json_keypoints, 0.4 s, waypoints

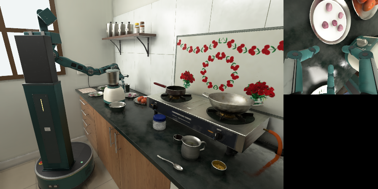R 319 -559 89, -42 -15 -89, -83 45 32, 72, tips 0 -44 153, 38 22 152, -38 22 153. Base. Camera -1255 -758 503, 95 -2 -30, -2 -100 0
{"arm": {"points": [369.7, -540.2, 196.0, 357.0, -579.1, 74.2, 280.6, -537.9, 103.5], "thumb": [0.0, -44.1, 152.7], "index": [38.3, 22.1, 152.2], "middle": [-38.0, 21.9, 152.7]}, "base": [0.0, 0.0, 0.000]}

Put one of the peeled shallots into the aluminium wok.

{"arm": {"points": [371.8, -538.9, 195.5, 358.8, -577.9, 73.9, 282.7, -536.9, 103.1], "thumb": [0.0, -44.1, 152.3], "index": [38.0, 21.9, 151.9], "middle": [-38.0, 21.8, 152.2]}, "base": [0.0, 0.0, -0.065]}
